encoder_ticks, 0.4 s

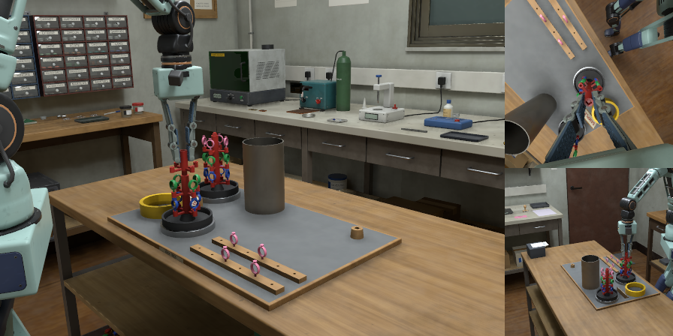R joints -43 17 -5 110 2 53 123, 369 274 188, 0 0 -100, -100 -7 0, 17. Torso joints 403. Base. Camera 215 -782 429, 27 93 -26, 96 -29 -3
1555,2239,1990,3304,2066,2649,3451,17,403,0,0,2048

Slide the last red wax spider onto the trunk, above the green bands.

1555,2248,1991,3311,2067,2634,3450,16,403,0,0,2048
